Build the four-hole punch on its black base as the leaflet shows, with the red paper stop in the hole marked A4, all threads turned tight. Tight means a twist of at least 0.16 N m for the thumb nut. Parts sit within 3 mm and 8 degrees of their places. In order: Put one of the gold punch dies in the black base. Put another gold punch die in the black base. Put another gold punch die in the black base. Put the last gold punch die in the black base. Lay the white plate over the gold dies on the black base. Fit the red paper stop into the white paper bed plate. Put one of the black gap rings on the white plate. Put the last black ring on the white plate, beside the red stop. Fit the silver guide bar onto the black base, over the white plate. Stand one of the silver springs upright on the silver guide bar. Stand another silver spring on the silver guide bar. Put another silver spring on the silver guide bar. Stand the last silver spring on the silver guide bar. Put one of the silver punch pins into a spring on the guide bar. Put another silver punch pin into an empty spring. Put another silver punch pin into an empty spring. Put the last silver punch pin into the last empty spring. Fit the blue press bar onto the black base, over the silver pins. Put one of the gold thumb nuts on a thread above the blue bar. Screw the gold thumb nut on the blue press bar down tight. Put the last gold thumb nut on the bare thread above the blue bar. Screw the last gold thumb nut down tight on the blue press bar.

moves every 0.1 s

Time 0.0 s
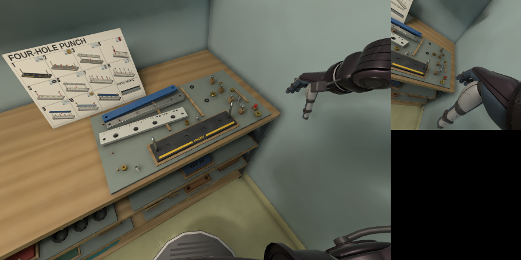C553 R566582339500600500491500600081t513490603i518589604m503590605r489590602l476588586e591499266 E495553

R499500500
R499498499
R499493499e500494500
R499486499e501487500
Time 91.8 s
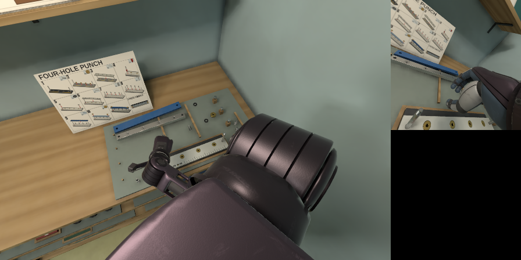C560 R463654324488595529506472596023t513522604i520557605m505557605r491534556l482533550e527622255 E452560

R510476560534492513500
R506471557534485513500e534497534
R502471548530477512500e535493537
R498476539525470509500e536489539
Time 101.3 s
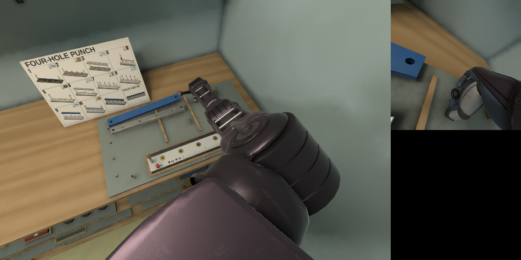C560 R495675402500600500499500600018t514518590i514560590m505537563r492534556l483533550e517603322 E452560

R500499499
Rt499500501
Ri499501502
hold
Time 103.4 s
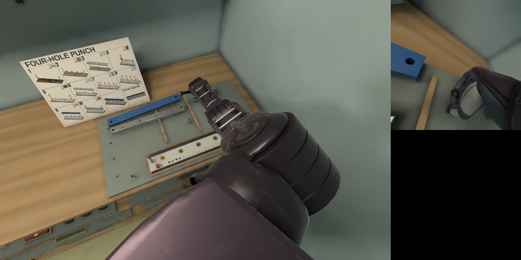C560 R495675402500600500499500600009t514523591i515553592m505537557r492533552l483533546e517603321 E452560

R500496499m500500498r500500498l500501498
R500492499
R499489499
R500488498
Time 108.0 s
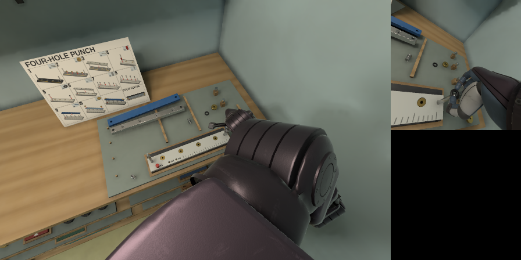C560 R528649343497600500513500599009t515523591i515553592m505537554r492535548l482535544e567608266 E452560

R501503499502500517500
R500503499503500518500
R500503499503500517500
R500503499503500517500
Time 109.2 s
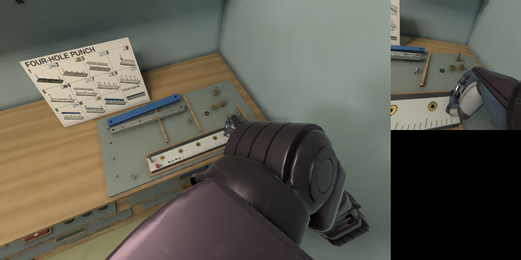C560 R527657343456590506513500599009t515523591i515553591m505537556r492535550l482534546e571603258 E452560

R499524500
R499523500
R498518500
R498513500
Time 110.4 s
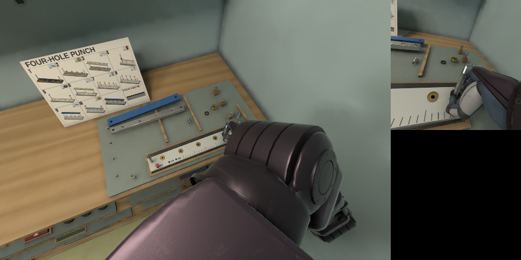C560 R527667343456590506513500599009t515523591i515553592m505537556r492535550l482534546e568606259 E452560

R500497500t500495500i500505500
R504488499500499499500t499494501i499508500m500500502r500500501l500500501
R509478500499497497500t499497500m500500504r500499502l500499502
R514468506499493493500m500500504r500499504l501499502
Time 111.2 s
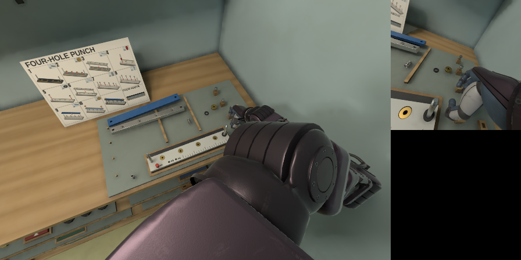C560 R533656354471596498494500600018t514518591i514561591m505537562r492534555l482532548e578595275 E452560

R474517545501485487500l500500501
R464517537502485486500l500500501
R457516530503486486500
R455516524504487488500
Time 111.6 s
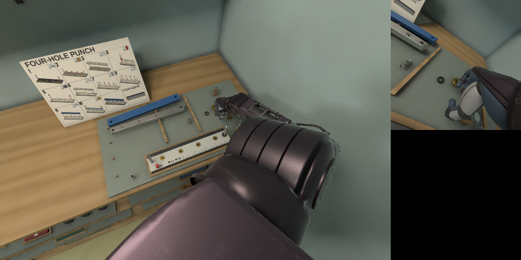C560 R519664370491600497472501596018t514518591i514561591m505537562r492534555l482532550e569599295 E452560

R459516520504488490500
R470516513503491493500
R483515506502495496500
R493510501
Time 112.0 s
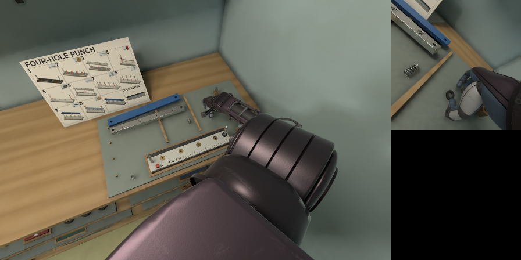C560 R510670375500600500462500593018t514518591i514561591m505537562r492534555l482532550e558603303 E452560

hold
hold
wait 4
R500499499
hold
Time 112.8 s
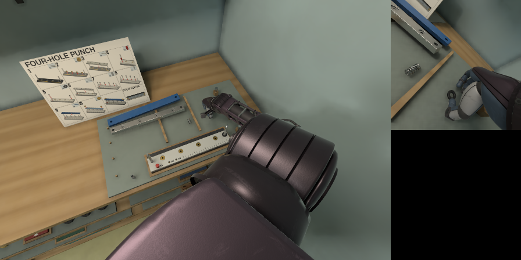C560 R510671375500600500462500593018t514518591i514561591m505537562r492534555l482532550e557604303 E452560

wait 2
R500501500
R499503500
R499505501
R499506500
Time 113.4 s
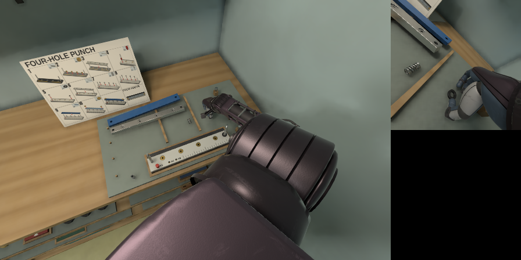C560 R510672375500600500462500593018t514518591i514561591m505537562r492534555l482532550e557604303 E452560

R499506500
R499506499
R499505500
R500505499
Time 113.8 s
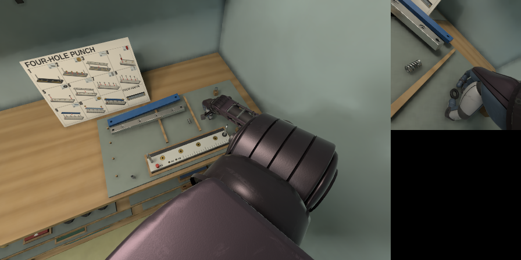C560 R510674375500600500462500593018t514518591i514561591m505537562r492534555l482532550e555605303 E452560

R500504499
R499504499
R499499499
hold
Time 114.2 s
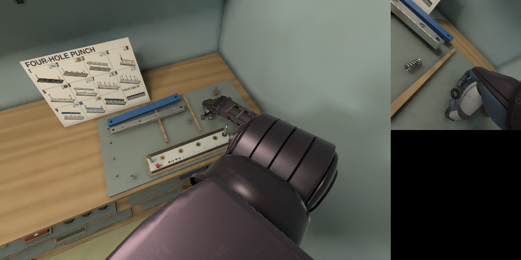C560 R510675376500600500462500593018t514518590i514561591m505537562r492534555l482532550e555605304 E452560

Ri500500501
hold
R500500499
hold
Rt500505500i500495500
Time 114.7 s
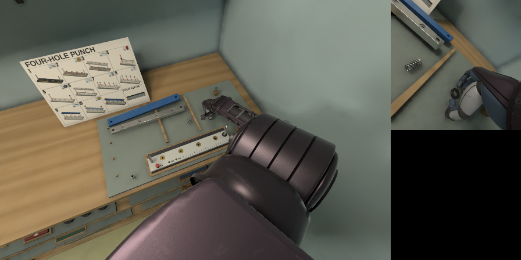C560 R510674376500600500462500593018t514518591i514561592m505537562r492534555l482532550e555605303 E452560

hold
hold
Ri501495500
Ri501495500
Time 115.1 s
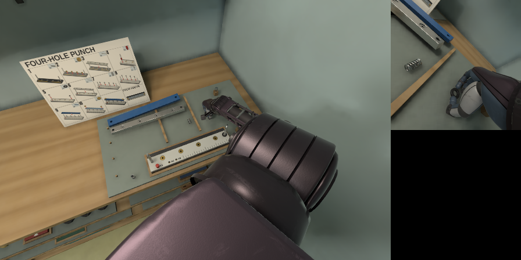C560 R510674375500600500462500593010t514523591i515555592m505537562r492534555l482532550e555605303 E452560

Rt501501500i501495500
Ri500499500
Rt500501499i500498499m500500499
Rt500503498i500497498m500500497r500500498l500500498
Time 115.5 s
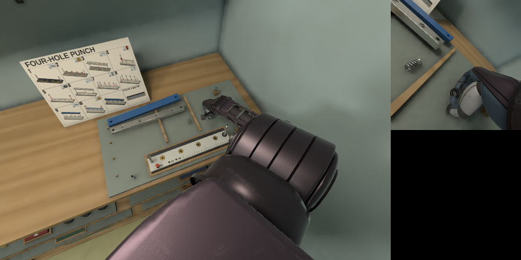C560 R510674375500600500462500593009t514523590i515554591m505537562r492534555l482532550e555605303 E452560

Rl501500498
Rt500504499i501495499m500500497r500500497
R499501500m500500497l501501498
Rr500500498l500500498
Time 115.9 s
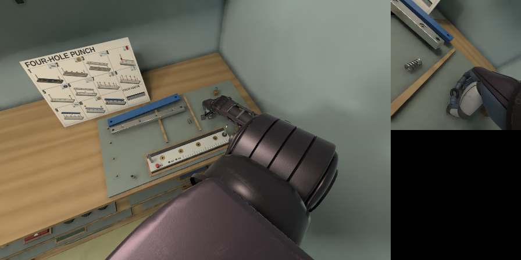C560 R510675376500600500462500593009t515524590i515553592m505537558r492534552l483533547e555605304 E452560

R499501499m500500497r500500498l500500498
Rr500500498l500500498
hold
Rm500500498r499501498l500501499
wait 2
R499497499
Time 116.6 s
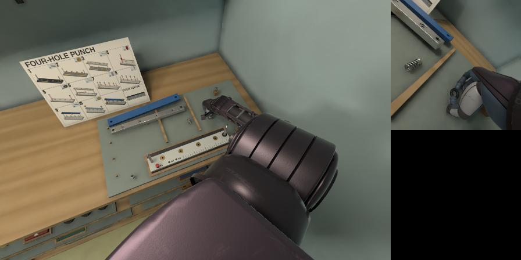C560 R510674376500600500462500593009t514524590i515553592m505537554r491535549l482534544e555605303 E452560

R499493499
R499490500
R499489500
R499488499
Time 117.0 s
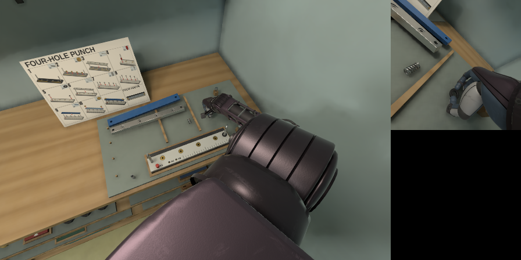C560 R510671375500600500462500593009t514524591i515553592m505537554r491535549l482534544e557604303 E452560

R499488499
R499491499
hold
hold
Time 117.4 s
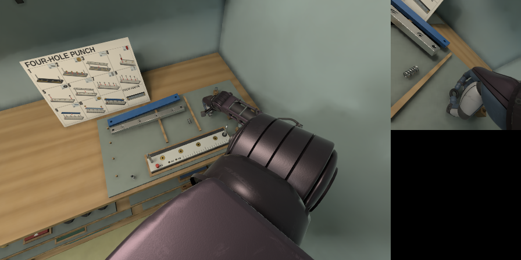C560 R510668375500600500462500593009t514524591i515553592m505537554r491535549l482534544e558603303 E452560

hold
R492496492500496500500
R484492482500491500500
R474488472500486500500
R469486466499482500500
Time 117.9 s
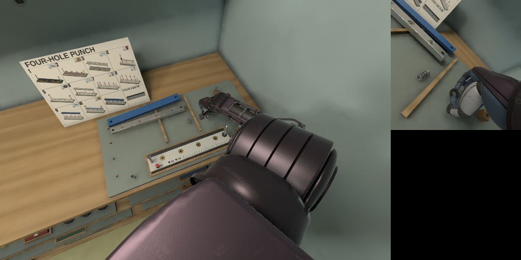C560 R506666371500600500455500590009t514524591i515553592m505537554r491535549l482534544e560602302 E452560

R466484463499480501500
R466484462499480501500
R465484462499480501500
R465484462499479501500
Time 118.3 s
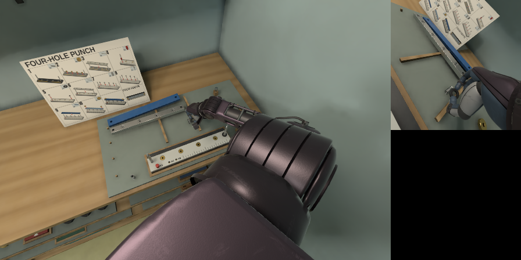C560 R492659355500600500431500573009t514524591i515553592m505537554r491535549l482534544e563600303 E452560

R465484463499479501500
R465484463499480501500
R465483463499480501500
R465483462499479500500
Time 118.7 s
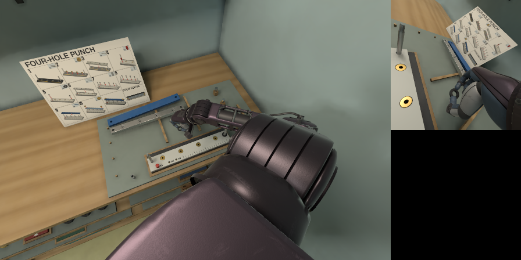C560 R480654343499600499416500554009t514524591i515553592m505537554r491535549l482534544e561599306 E452560

R466484463499479500500
R465484463499480500500
R465484463498480501500
R465484463498480501500
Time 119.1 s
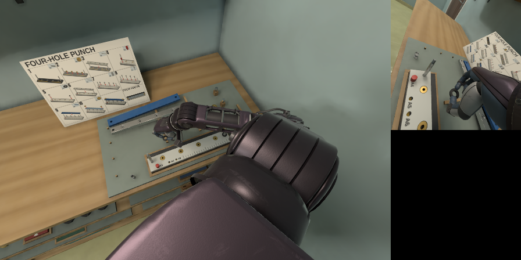C560 R467648328500600498405500530009t514524591i515553592m505537554r491535549l482534544e554601311 E452560

R465485463499480500500
R467488466499481500500
R476496474499487500500
R486504484499493500500
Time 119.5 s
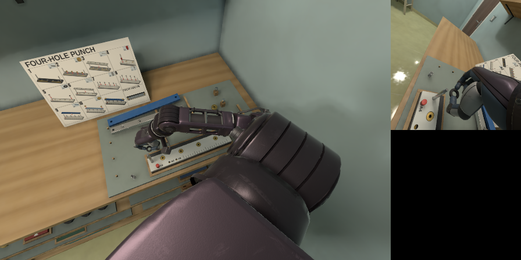C560 R454643314500600496400500502009t514524591i515553592m505537554r491535549l482534544e543604314 E452560

R494508492499497500500
R497506497
R499504499
hold
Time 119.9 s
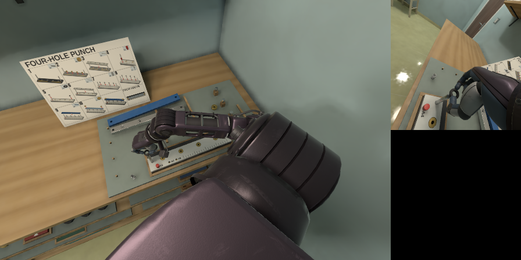C560 R452645312500600495400500500009t514524591i515553592m505537554r491535549l482534544e541606313 E452560

hold
hold
R499502499
R499505498500500501500
R499507498
